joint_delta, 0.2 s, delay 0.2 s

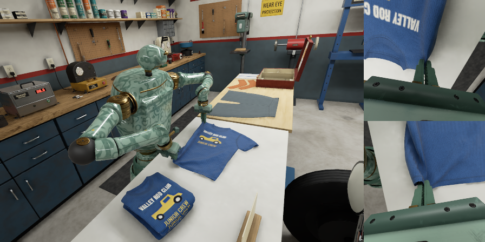R joints 93 72 -98 141 -116 67 -41, 357 -184 49, 1 42 -91, 100 -1 1, 3. L joints 88 65 -89 145 108 -106 23, 348 235 48, 2 0 -100, -100 0 -2, 4. Torso joints 237. Base. Camera 790 -806 631, -46 77 -45, 88 47 -8

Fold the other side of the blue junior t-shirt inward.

R494500496503495500504497 L491505498505495507497496 B500500500
